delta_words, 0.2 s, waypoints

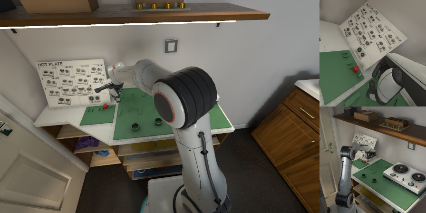R -290 548 603, -3 100 5, -61 -6 79, 4, tips 24 48 154, 25 86 157, 9 61 105, -14 57 94, -30 55 85. Base. Head -7 46. Camera 631, 0 72 70, 100 0 0

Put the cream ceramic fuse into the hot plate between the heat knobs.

R left 36 down 15 near 2 tipaway 0 close 1t500499500i500499500m500501500r500500500l500500500
